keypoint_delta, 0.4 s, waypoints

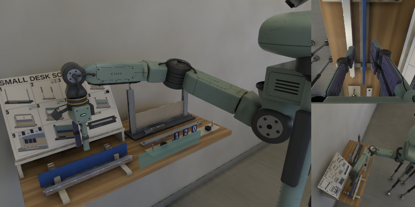R -261 386 675, 0 100 0, -59 0 81, 31. Base. Camera 1310, -1 34 94, 100 3 0

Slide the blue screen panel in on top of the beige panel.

R500566503493500508504500493 B500500500
